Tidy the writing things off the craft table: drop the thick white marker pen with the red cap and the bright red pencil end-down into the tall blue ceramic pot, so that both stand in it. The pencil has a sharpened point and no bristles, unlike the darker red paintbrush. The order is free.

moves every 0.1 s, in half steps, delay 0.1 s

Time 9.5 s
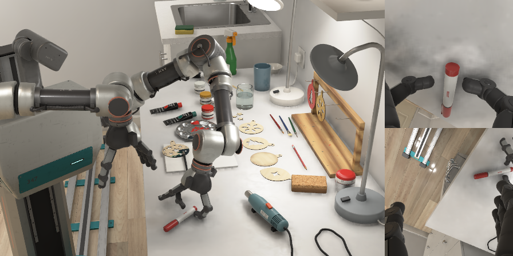C527 R445686548500600500575500567126t500425645i523574647m500574647r477574647e365624525 L484743580474596489576513436033t500525629i523402633m500474630r477402633e501645658

L498506501m500504501
L500506500m500504501
L501508502t500499501m500505500
L499508503t500499501m500505500
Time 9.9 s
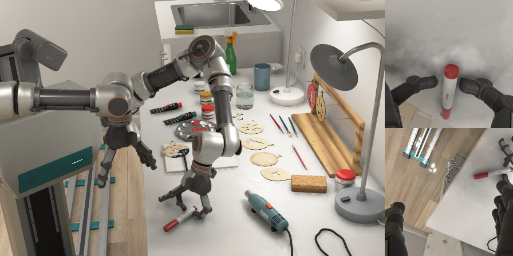C527 R445686548500600500575500567126t500425645i523574647m500574647r477574647e365624525 L484744579474596488576513436025t500522627i523402633m500479631r477402633e502645658

L499510503501500502500t500498502m500505500
Lm500505500
L499510503t500498502m500505500
Lt500498502m500505500
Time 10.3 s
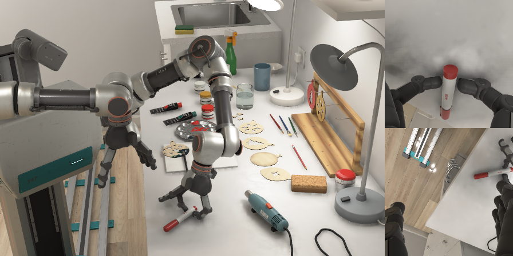C527 R445686548500600500575500567126t500425645i523574647m500574647r477574647e365624525 L484744579474596488576512436017t500520627i523402633m500484631r477402633e502645658

Lt500498502m500505500
L497510503t500502502m500501499
Lt500500501i500497497m500504497r500497497
L497508503t500498500i500500499m500508495r500500499
